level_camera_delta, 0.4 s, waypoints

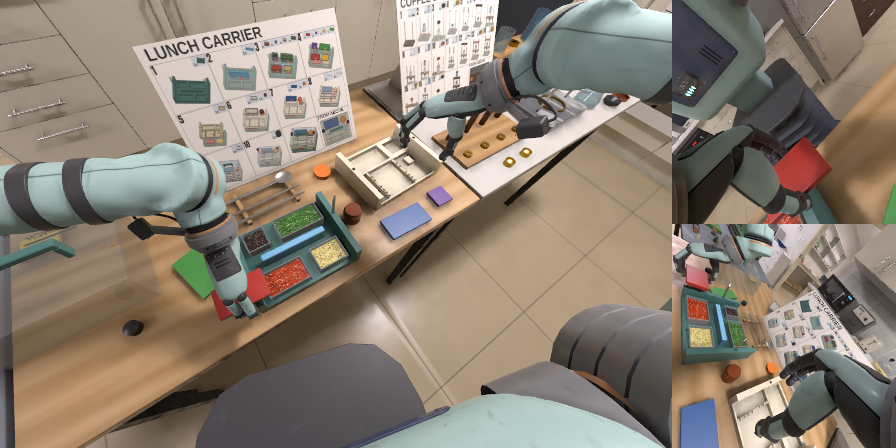R 172 296 332, 0 100 0, -90 0 44, 56, tips 12 5 105, 18 73 106, 3 73 105. L -130 422 107, 0 100 0, -51 0 86, 47, tips 13 -7 104, 18 -66 105, 4 -67 105. Base. Camera 508, 5 86 50, 100 -6 0

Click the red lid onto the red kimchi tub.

R500500500500500500499t500500500i499500500m500500500 L558508547500499499486t501480497i500513498m500507498 B500500500
